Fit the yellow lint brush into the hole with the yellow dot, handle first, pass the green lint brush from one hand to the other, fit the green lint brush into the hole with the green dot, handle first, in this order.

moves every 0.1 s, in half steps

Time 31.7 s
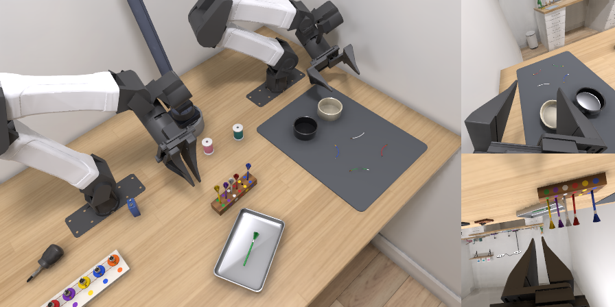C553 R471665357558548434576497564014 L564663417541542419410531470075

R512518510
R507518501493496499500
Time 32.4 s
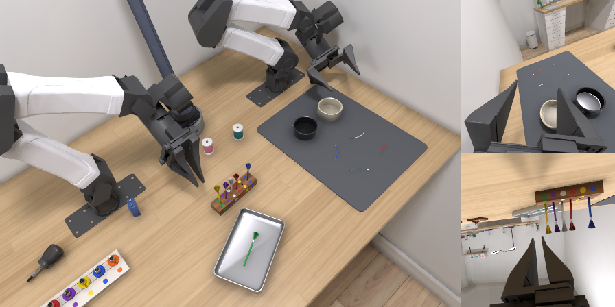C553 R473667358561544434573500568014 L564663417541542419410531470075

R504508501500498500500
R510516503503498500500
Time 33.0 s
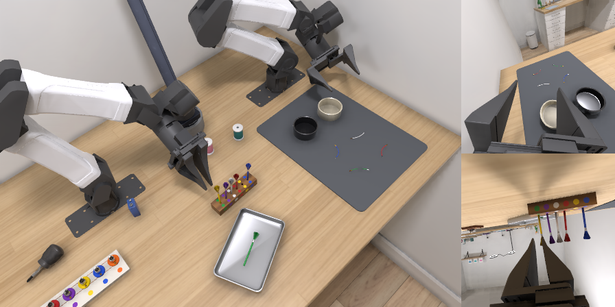C553 R478673359562545436572497569014 L564663417541542419410531470075

R522544495506500500500
R518532491
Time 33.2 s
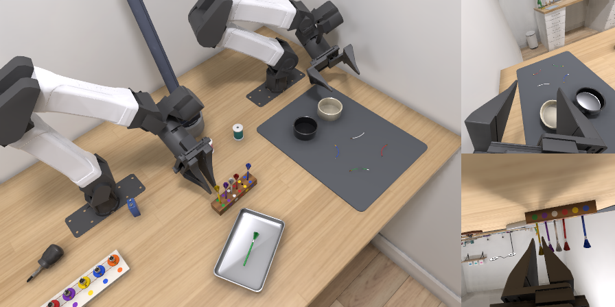C553 R480677358563546437572496569014 L564663417541542419410531470075

R515522489
R513514488
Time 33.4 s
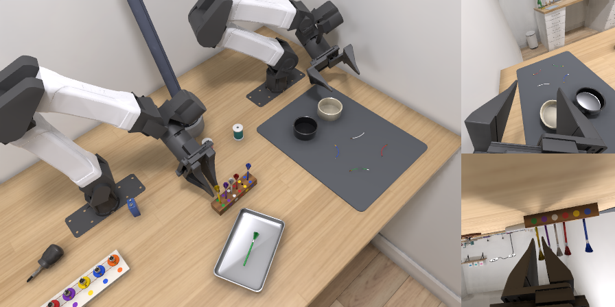C553 R481678358563546437572495569014 L564663417541542419410531470075

R511510491
R506506492
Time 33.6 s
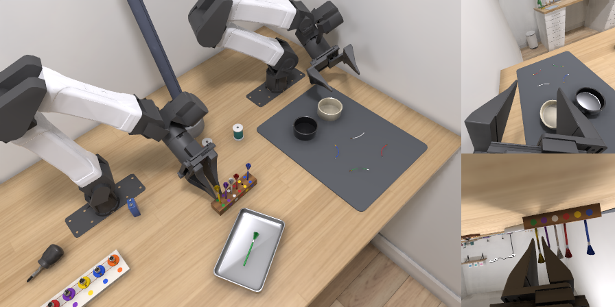C553 R482679357563546437572495569014 L564663417541542419410531470075

R504504495
hold
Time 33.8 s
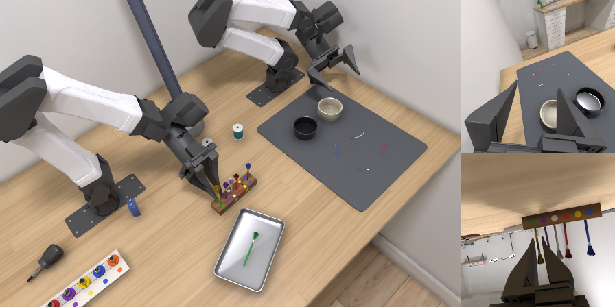C553 R483679356563546437572495569014 L564663417541542419410531470075

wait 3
R500504497
R500502494
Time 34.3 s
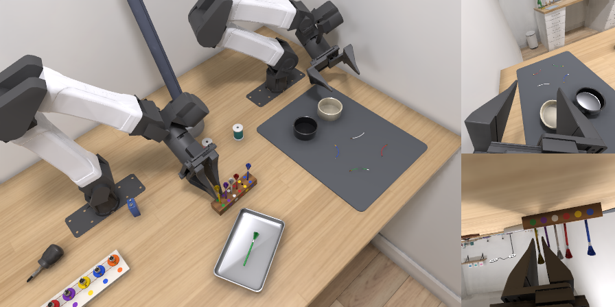C553 R483679356563546437572495569014 L564663417541542419410531470075

R500502494
R500502494
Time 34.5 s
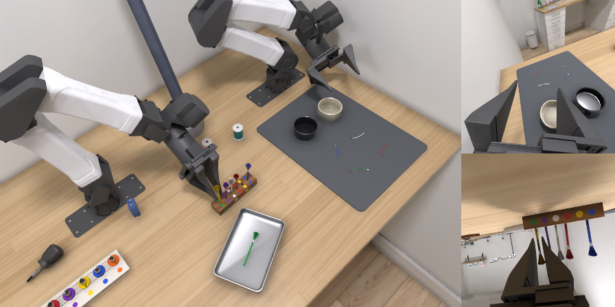C553 R483679356563546437572495569014 L564663417541542419410531470075

hold
hold
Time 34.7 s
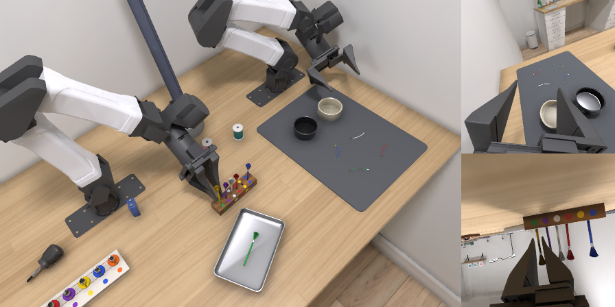C553 R483679355562546437572496569014 L564663417541542419410531470075

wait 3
R500500500501500498486
hold
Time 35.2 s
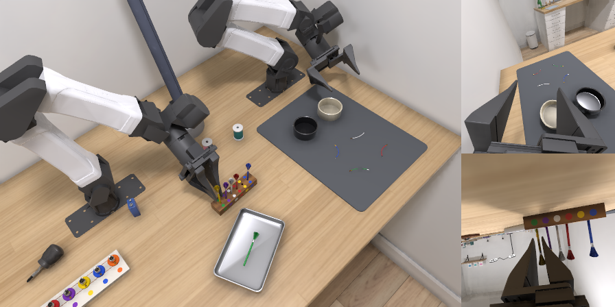C553 R483679356563546437572496569010 L564663417541542419410531470075

hold
hold
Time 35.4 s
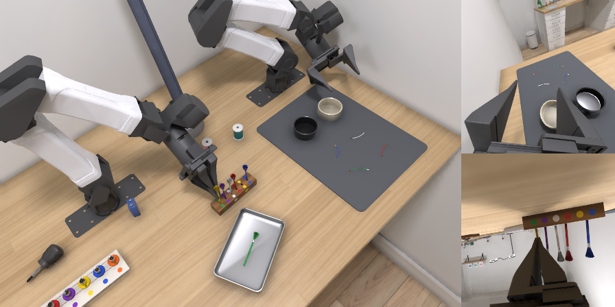C553 R483679356563546437572495569003 L564663417541542419410531470075

hold
hold
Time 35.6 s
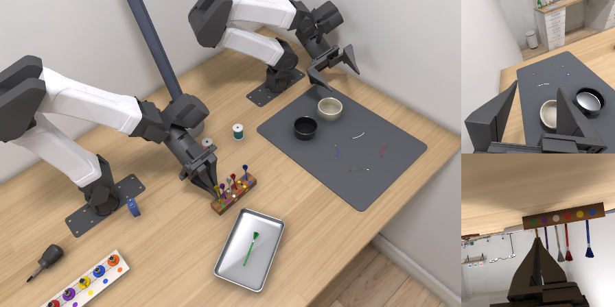C553 R483679355563546437572495569003 L564663417541542419410531470075

hold
R500494500
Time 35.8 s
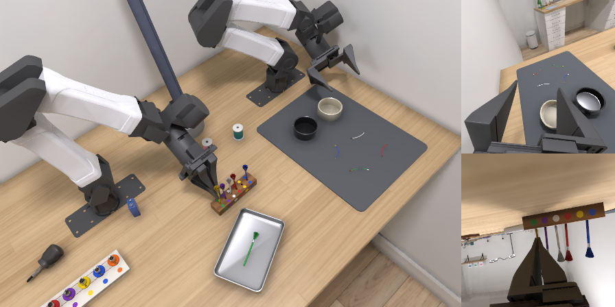C553 R483679356563546437572495569003 L564663417541542419410531470075

R502486501
R502474501
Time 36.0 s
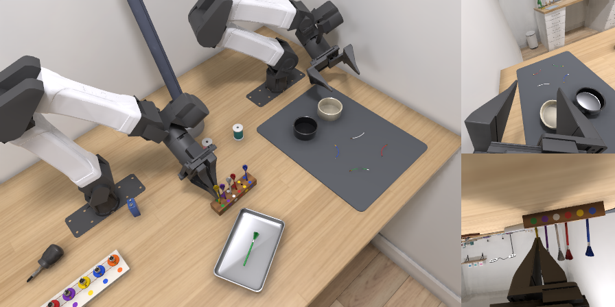C553 R482678356563546437572496569003 L564663417541542419410531470075

R503466503501500498500
R502466501
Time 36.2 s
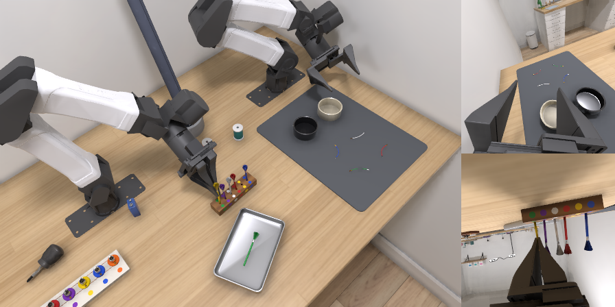C553 R483675356563546437572495569003 L564663417541542419410531470075

R502474501
hold
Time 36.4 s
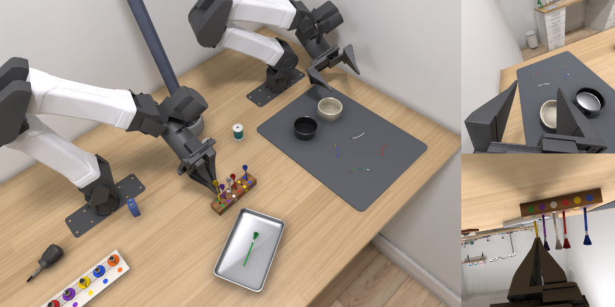C553 R483673356563546437572495569003 L564663417541542419410531470075

hold
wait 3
R496492507
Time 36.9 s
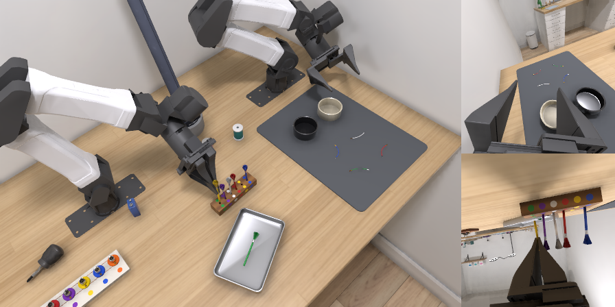C553 R483673356563546437572495569003 L564663417541542419410531470075

R491490516
R491490529501494498500
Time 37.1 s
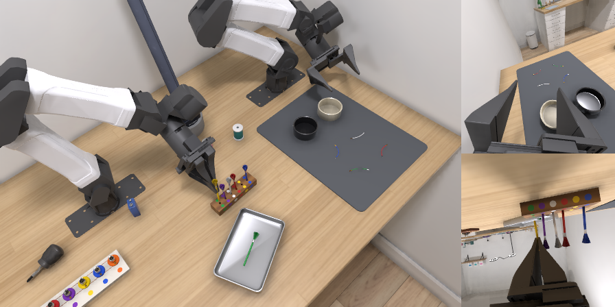C553 R482672357563547438572495569003 L564663417541542419410531470075

R498490540503488500500
R515492547503478503500
